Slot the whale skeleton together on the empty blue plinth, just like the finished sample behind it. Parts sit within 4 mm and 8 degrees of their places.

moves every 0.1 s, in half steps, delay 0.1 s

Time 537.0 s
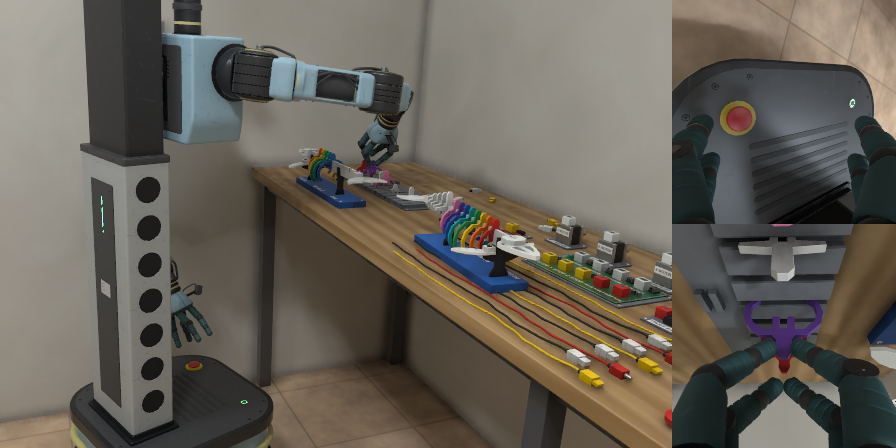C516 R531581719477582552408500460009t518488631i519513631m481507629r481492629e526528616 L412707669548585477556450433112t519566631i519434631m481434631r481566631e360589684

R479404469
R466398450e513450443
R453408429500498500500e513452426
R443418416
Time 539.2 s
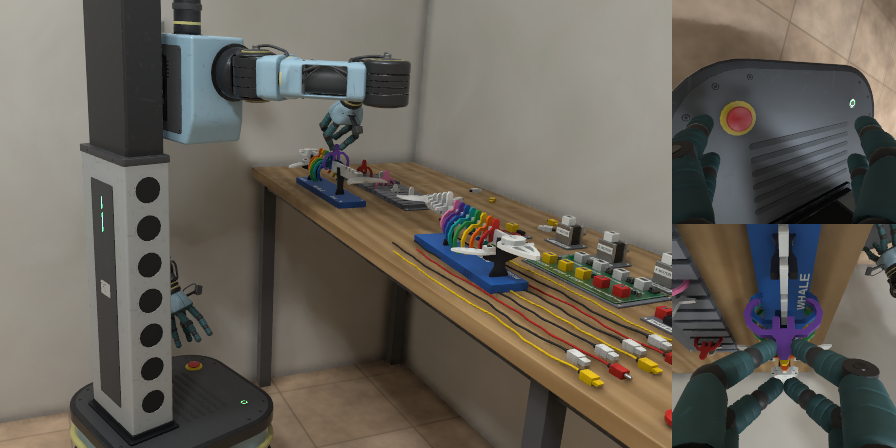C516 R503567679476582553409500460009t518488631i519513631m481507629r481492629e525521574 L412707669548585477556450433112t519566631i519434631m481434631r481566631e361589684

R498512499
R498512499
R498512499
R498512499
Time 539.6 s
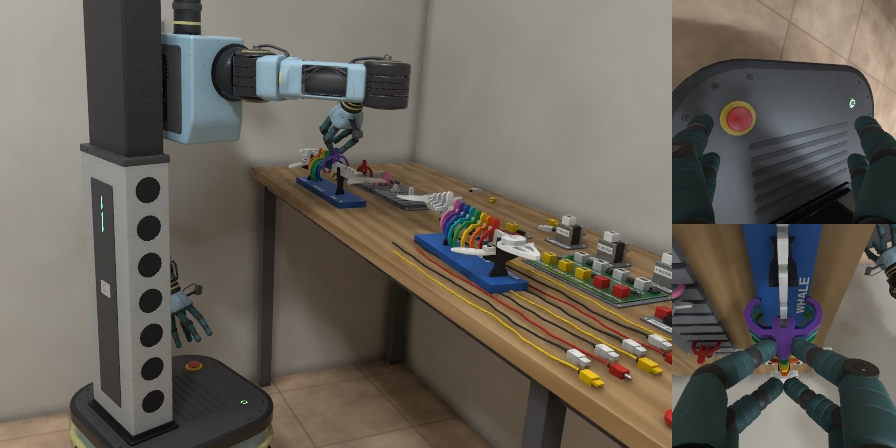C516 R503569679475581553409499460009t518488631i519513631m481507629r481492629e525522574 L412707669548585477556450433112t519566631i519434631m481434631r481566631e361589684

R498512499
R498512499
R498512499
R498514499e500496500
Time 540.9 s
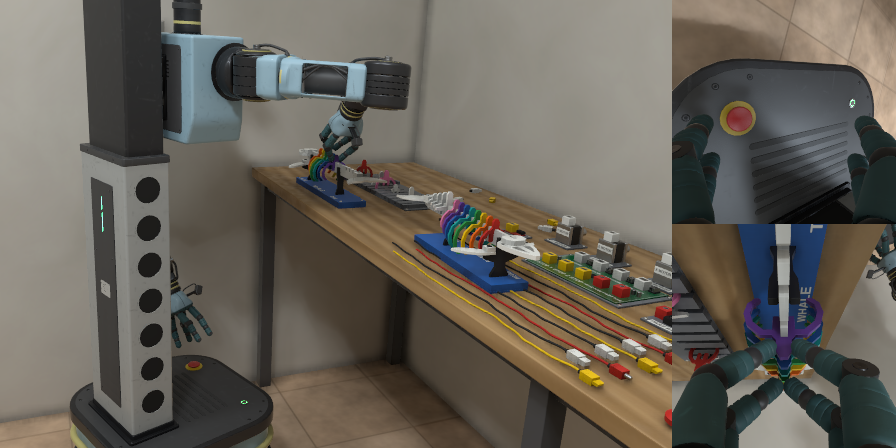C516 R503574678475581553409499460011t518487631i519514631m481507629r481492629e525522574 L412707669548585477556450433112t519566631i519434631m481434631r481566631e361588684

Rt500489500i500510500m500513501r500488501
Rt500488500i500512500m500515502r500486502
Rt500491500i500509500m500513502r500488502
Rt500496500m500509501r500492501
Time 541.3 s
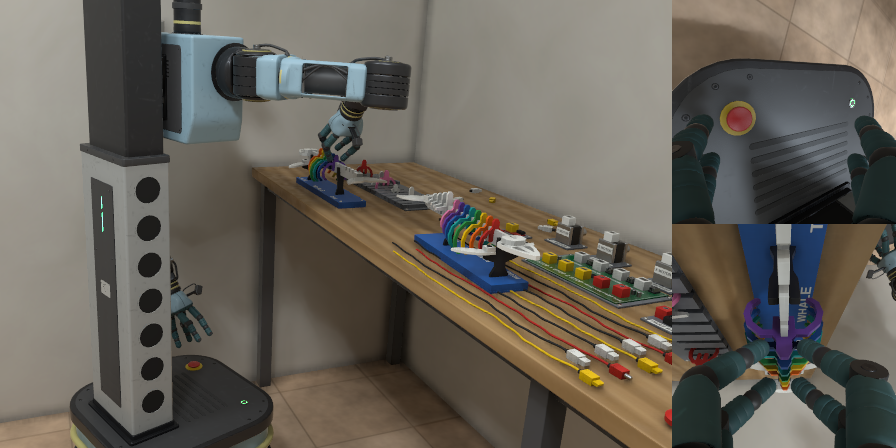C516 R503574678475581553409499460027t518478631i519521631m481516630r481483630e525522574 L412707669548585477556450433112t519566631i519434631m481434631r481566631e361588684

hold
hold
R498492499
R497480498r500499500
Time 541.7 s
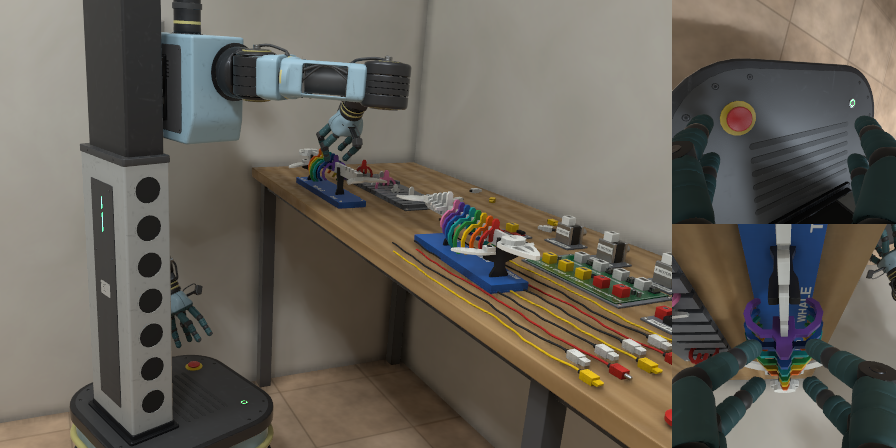C516 R503574678475581553409499460035t518474631i519526631m481525631r481475631e525522574 L412707669548585477556450433112t519566631i519434631m481434631r481566631e361588684

R501464510
R509450528
R521456559
R533478591
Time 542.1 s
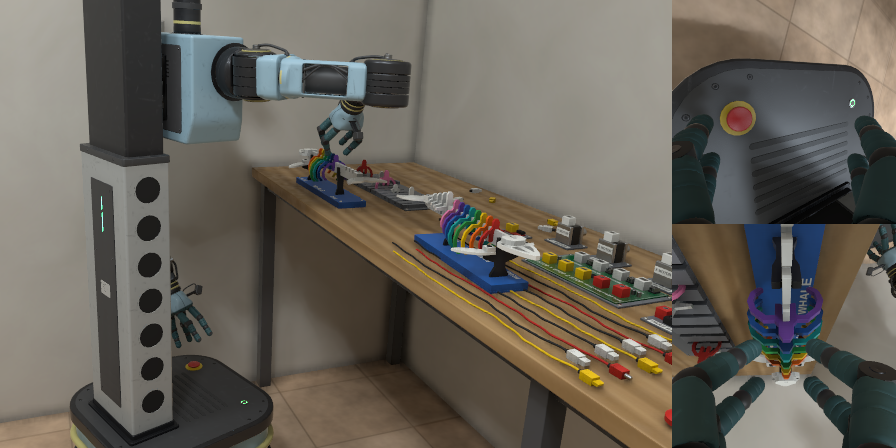C516 R504569680475581553409499460035t518474631i519526631m481525631r481475631e525521575 L412707669548585477556450433112t519566631i519434631m481434631r481566631e361588684

R542504615
R548520625501500498500
R549526626
R548528625500502496500e491508627
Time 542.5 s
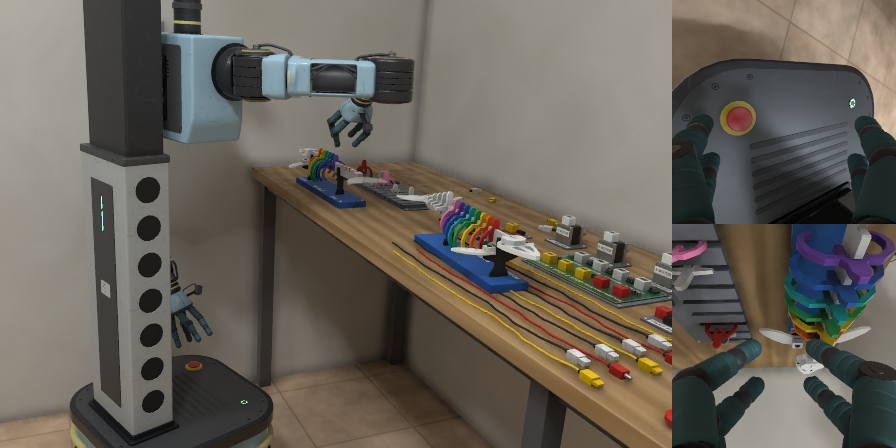C516 R512568700475581552409498459035t518474631i519526631m481525631r481474631e529522598 L412707669548585477556450433112t519566631i519434631m481434631r481566631e361588684

R548528625
R547528622
R542532610
R535536592
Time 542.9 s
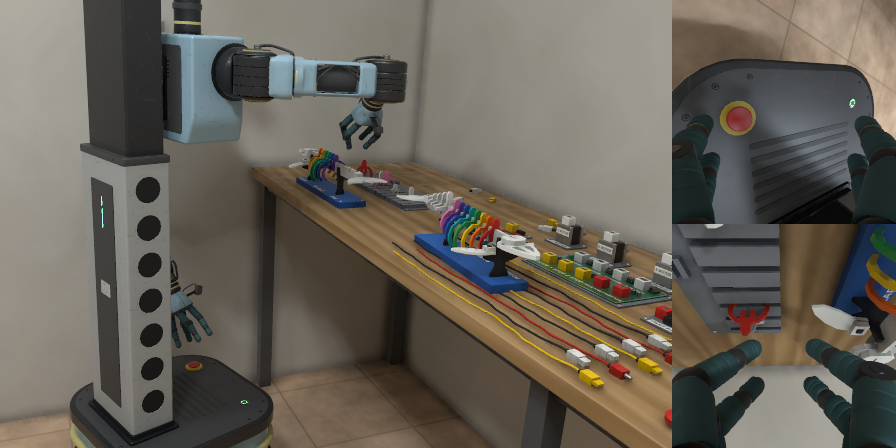C516 R520573721475582552409499459035t518474631i519526631m481525631r481474631e525524619 L412707669548585477556450433112t519566631i519434631m481434631r481566631e361589684

R524538562
R513534533
R506526510
hold
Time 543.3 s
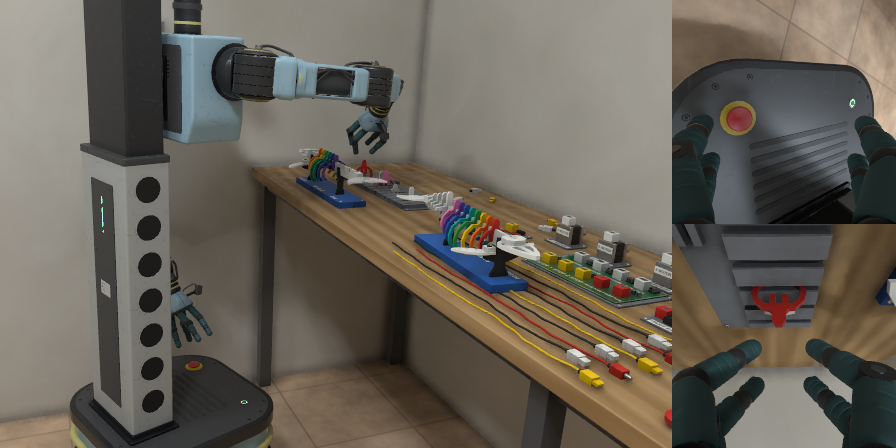C516 R525579732476582552409499459035t518474631i519526631m481525631r481474631e521528629 L412707670548585477556450433112t519566631i519434631m481434631r481566631e361589684

hold
hold
hold
R500510500t500512500i500487500m500488500r500512500
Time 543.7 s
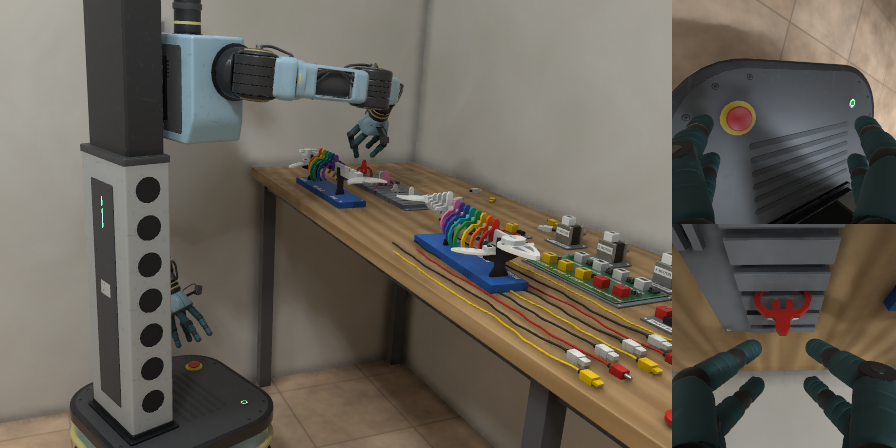C516 R525580732477582552408500460035t518474631i519526631m481525631r481474631e521528629 L412707669548585477556450433112t519566631i519434631m481434631r481566631e361589684

R501522498
R501532498t500513500i500487500m500488500r500512500
R499532497t500503499i500495498m500496499r500504499
R499522497t500505498i500492497m500493498r500507498
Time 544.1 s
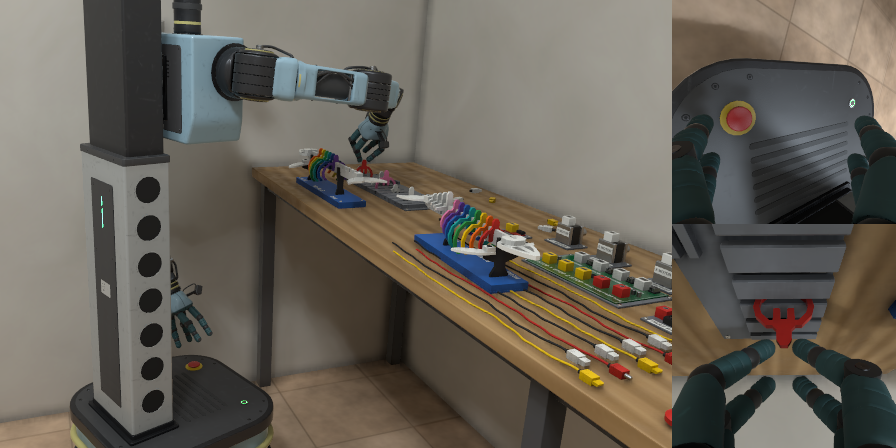C516 R525584732477582552408500460011t518487631i519513631m481514631r481486631e520530629 L412707669548585477556450433112t519566631i519434631m481434631r481566631e361589684

Rt500502499i500497499m500498499r500502499
Rt500505499i500494499m500495499r500505499
hold
Ri500493498m500497499r500503499
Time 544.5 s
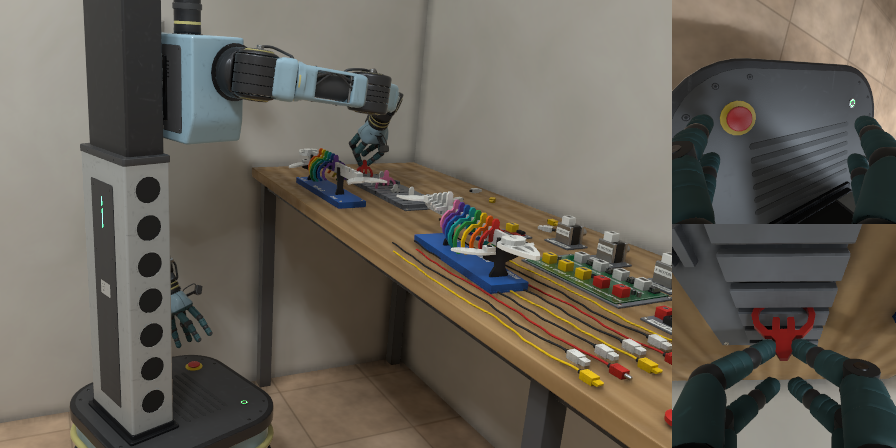C516 R525586732477582552408500460009t518487631i519513631m481510630r481489630e520531629 L412707669548585477556450433112t519566631i519434631m481434631r481566631e361589684

Rm500498499
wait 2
R498488499m500499500r500501500
R498474499i500493497
R495448497t500505498
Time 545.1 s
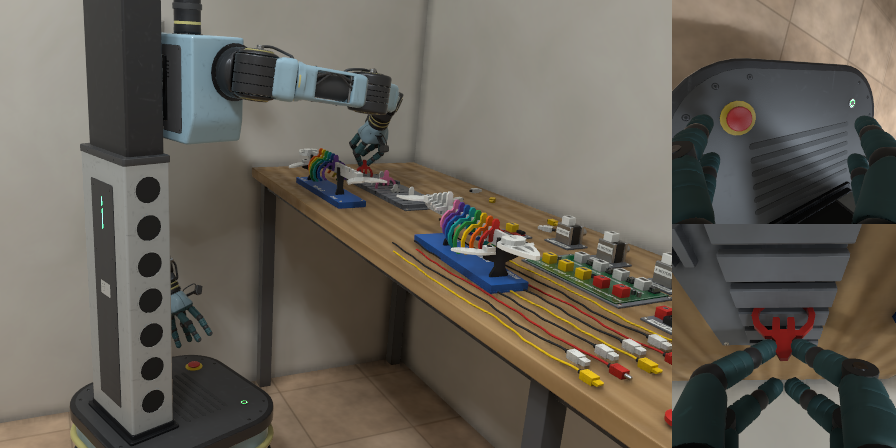C516 R525586732477582552408500460009t518487631i519513631m481508629r481492629e520531629 L412707669548585477556450433112t519566631i519434631m481434631r481566631e361589684

R487424490
R467410474
R445410456
R424424440
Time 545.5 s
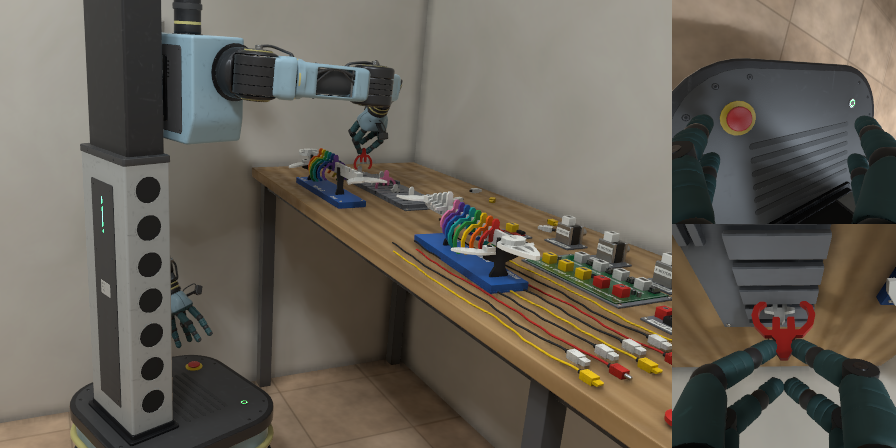C516 R522573730477582553408500460009t518488631i519513631m481508629r481492629e523523624 L412707669548585477555450433112t519566631i519434631m481434631r481566631e361589684

R411436430
R404446426
R401452424e513464438
R401466424501498503500e509468441
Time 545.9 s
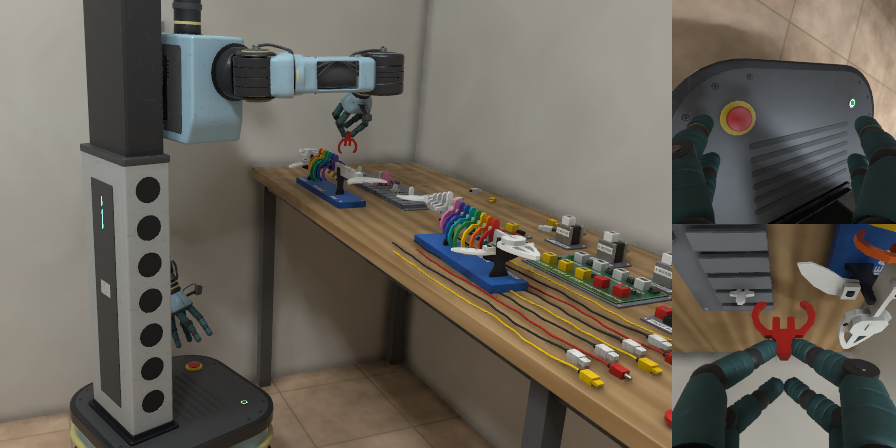C516 R507562718478582553408501460009t518488631i519513631m481508629r481492629e527517612 L412707669548585477556450433112t519566631i519434631m481434631r481566631e361589684

R406482427
R428514444
R454542464
R478550482
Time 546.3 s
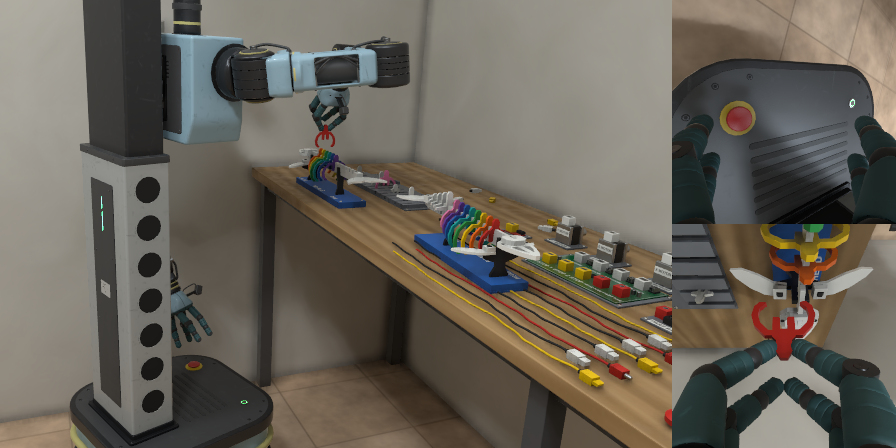C516 R493560707477581554408500460009t518488631i519513631m481508629r481492629e528514605 L412707669548585477556450433112t519566631i519434631m481434631r481566631e360589684

R491540492
R495522497
hold
hold
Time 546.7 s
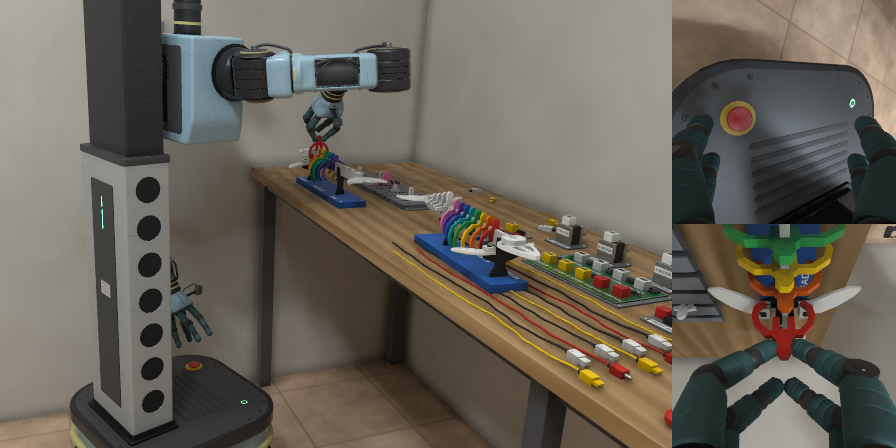C516 R491566706476581553408500460009t518488631i519513631m481508629r481492629e528516604 L412707669548585477556450433112t519566631i519434631m481434631r481566631e360589684

hold
hold
R498500499498500499500
R498504499494500499500
R497510501492500498500
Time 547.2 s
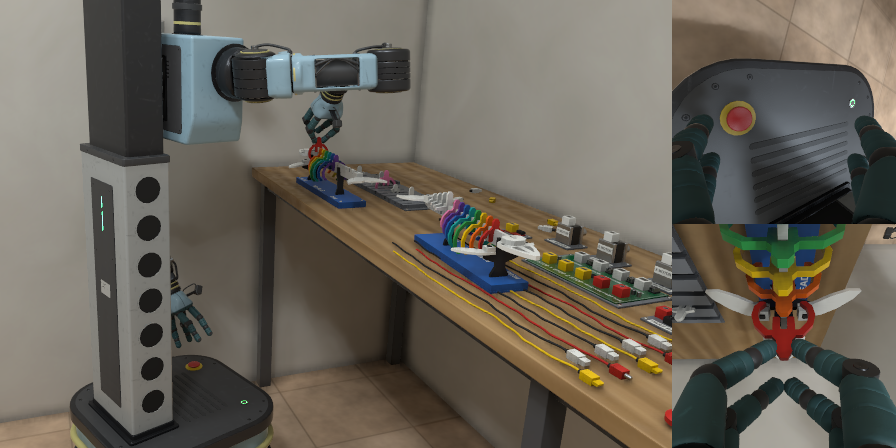C516 R491567706476582553409500460009t518488631i519513631m481508629r481492629e528517605 L412707669548585477556450433112t519566631i519434631m481434631r481566631e360589684

R499512502
R499514502
R498514499
R499512497
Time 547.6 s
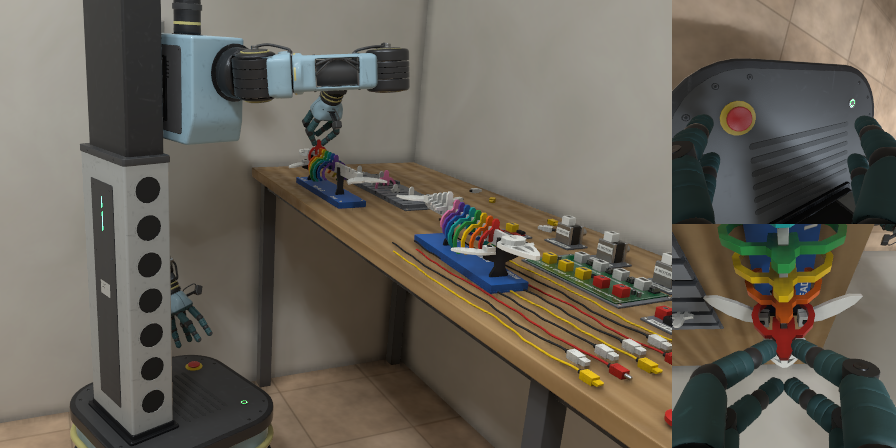C516 R491569706477583550409499460009t518488631i519513631m481508629r481492629e528517606 L412707669548585477556450433112t519566631i519434631m481434631r481566631e360589684

R499512497
R498512499
R498512499
R498512499
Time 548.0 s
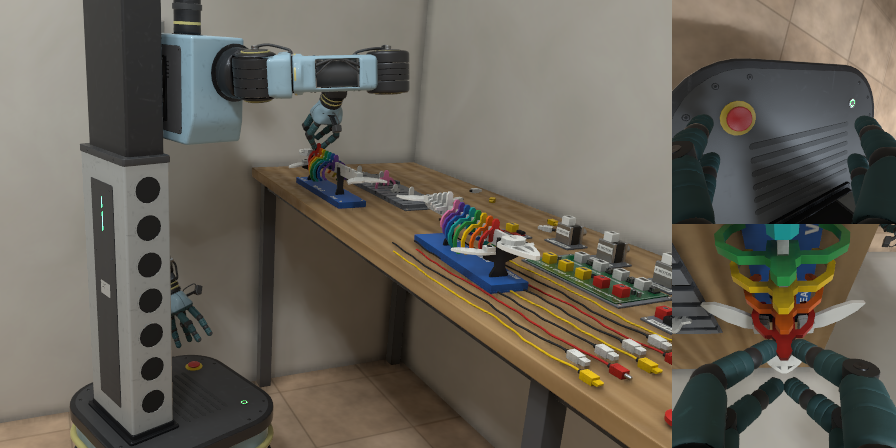C516 R491572706477583550409499460009t518488631i519513631m481508629r481492629e528518607 L412707669548585477556450433112t519566631i519434631m481434631r481566631e360589684

R498512499
R498512499
hold
hold
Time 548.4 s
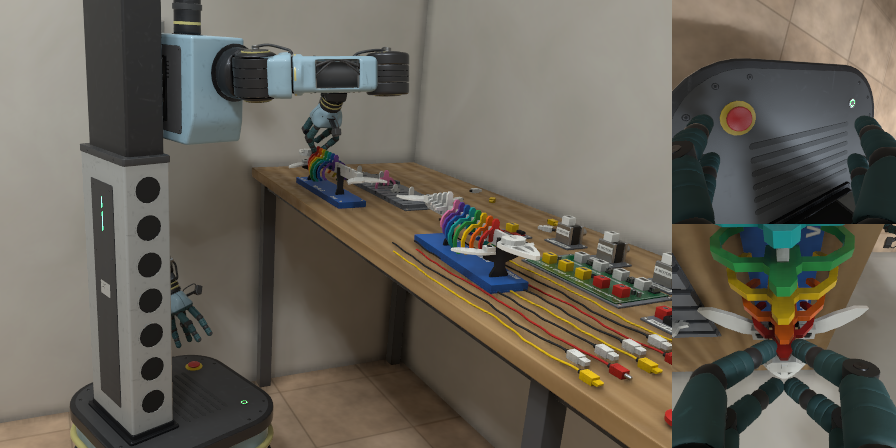C516 R491574706477583550409499460009t518488631i519513631m481508629r481492629e528519607 L412707669548585477556450433112t519566631i519434631m481434631r481566631e360589684

hold
hold
Rt500502500i500496499
Rt500500501i500501500
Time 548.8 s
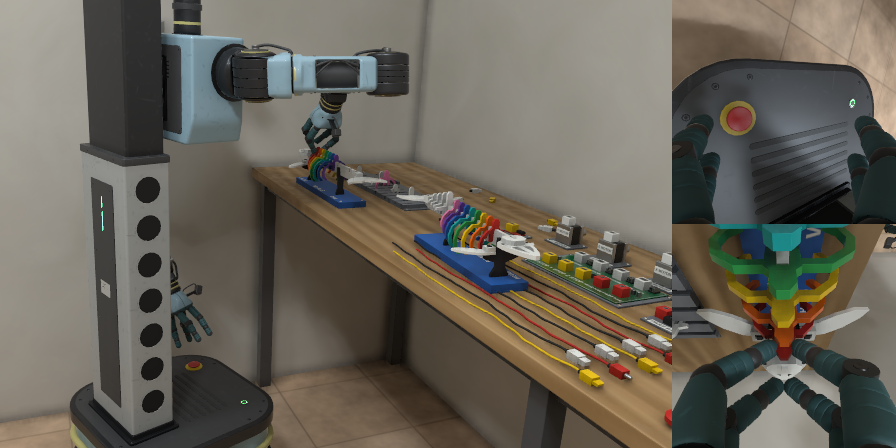C516 R491574706477583550409499460009t518488631i519513631m481508629r481492629e528519607 L412707669548585477556450433112t519566631i519434631m481434631r481566631e360589684

Rt500498500i500502500m500502500r500498500
R498498499t500496499i500504500m500505500r500495500
Rt500489499i500510500m500513501r500488501
Rt500488500i500512500m500515502r500485502
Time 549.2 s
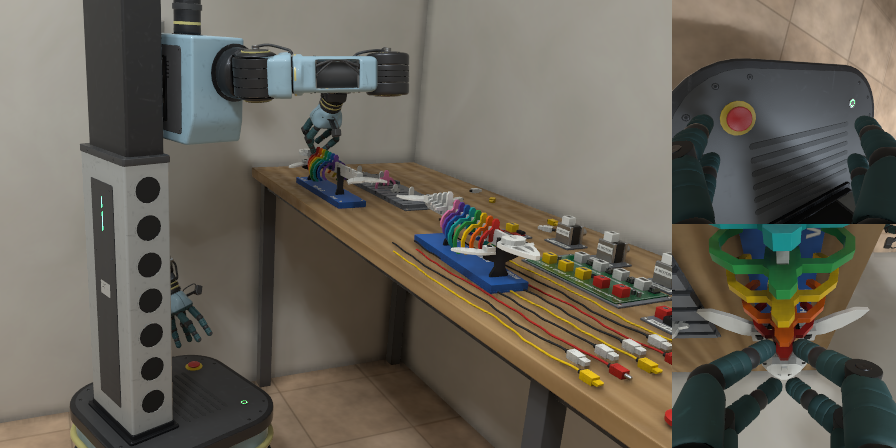C516 R491574706477583550409499460018t518483631i519517631m481512629r481488629e528519607 L412707669548585477556450433112t519566631i519434631m481434631r481566631e360589684

Ri500509500m500513502
Rm500508501r500492501
Rt500499500
Rm500502500r500497500
